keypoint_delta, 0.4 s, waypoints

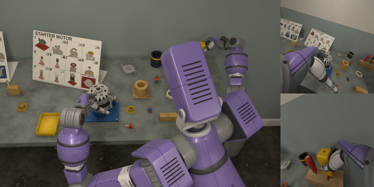R 382 966 1263, -71 71 -2, -4 -2 100, 36, tips 19 25 127, 21 77 127, 3 75 127, -13 73 123. L -151 852 731, 61 68 41, 57 -1 -82, 96, tips 15 12 123, 21 -106 124, 4 -106 125, -13 -107 122. Base. Camera 1151, 2 73 68, 100 -2 0

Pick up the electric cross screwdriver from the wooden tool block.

R506446494497498519499497490t500542484i500486498m501486497r501487498 L486512600524461477555465496t500500500i500500500m500500500r500500500 B500500500
